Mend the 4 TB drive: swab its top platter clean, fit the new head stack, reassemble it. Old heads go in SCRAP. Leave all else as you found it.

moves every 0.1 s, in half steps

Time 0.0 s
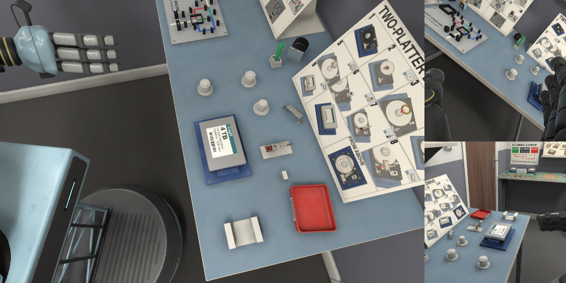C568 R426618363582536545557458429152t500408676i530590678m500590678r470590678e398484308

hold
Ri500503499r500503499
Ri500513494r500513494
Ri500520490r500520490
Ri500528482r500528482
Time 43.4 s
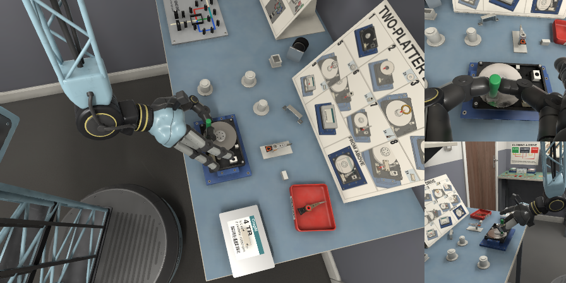C568 R498642317580557518522500402007t500482657i530595676m500512659r470603673e442494342

R499502490
R500502481
R501502475
R501502475
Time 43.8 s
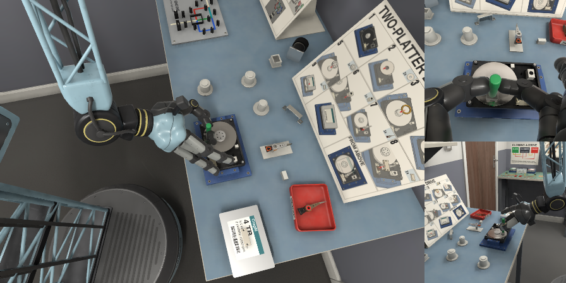C568 R498642313580557518521500402007t500482657i530595676m500512659r470603673e444494342

R502502478
R503502480
R506502483
R506502487
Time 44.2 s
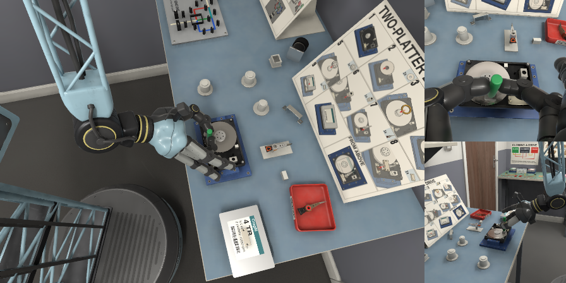C568 R499642310580557518522500402007t500482656i530595676m500512659r470603673e447496341

R502502501
R495502516t500512495m500478486
R494500525
R492500528
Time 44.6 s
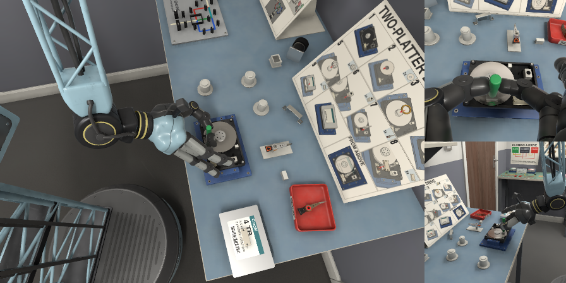C568 R498642313580557518522500402007t500482657i530595676m500512659r470603673e445495341

R494500525
R496500521
R501500522
R502500515
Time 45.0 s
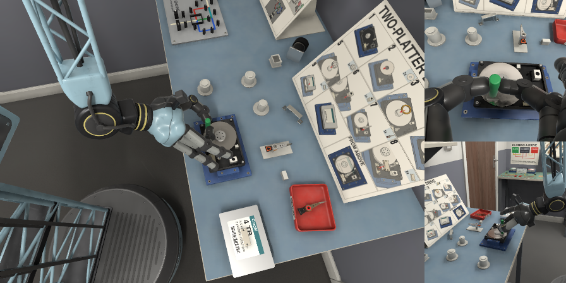C568 R497642318580557518521500402007t500482657i530595676m500512659r470603673e443493341

R501500498
R500500481
R501502472
R503502472
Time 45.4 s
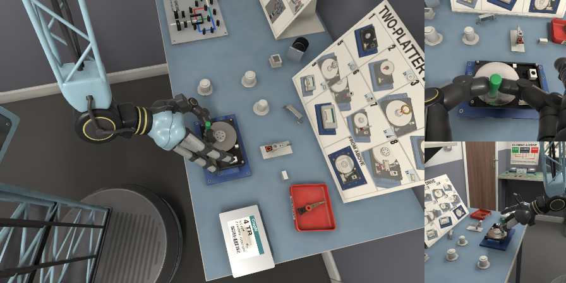C568 R497642314580557518522500402007t500482657i530595676m500512659r470603673e445494341

R505500473
R507502474
R506502478
R507500485
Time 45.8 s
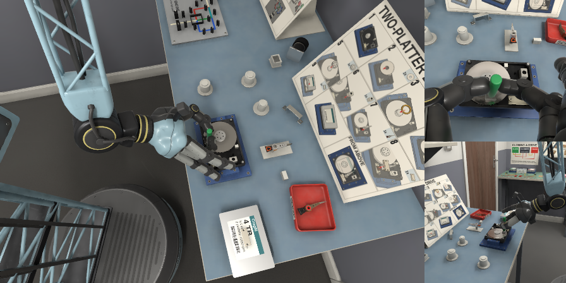C568 R498642310580557518522500402007t500482657i530595676m500512659r470603673e448495340

R502502501
R495502516
R491500525
R493500526
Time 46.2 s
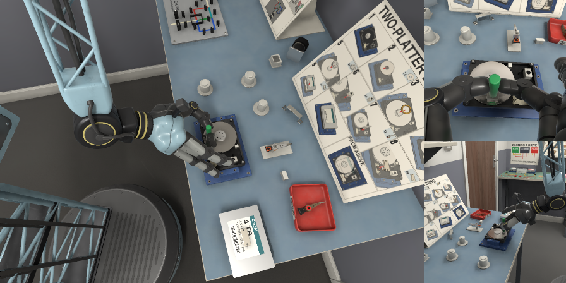C568 R498642313580557518522500402007t500482657i530595676m500512659r470603673e447494340

R496500526
R497500524
R498500522
R501500517
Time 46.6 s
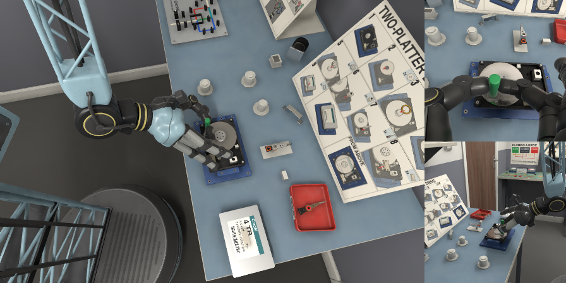C568 R497642318580557518521500402007t500482657i530595676m500512659r470603673e445493341

hold
hold
R500502500
hold
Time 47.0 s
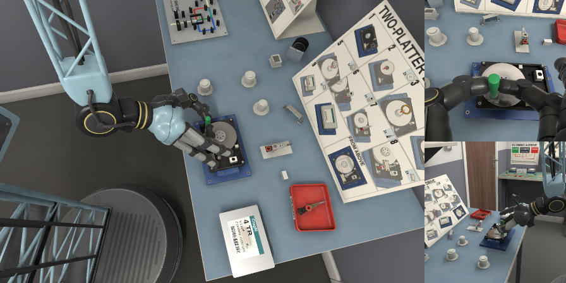C568 R497642318580557518522500402007t500482657i530595676m500512659r470603673e445492341

R500498500
R500488500
R502478501
R505466503
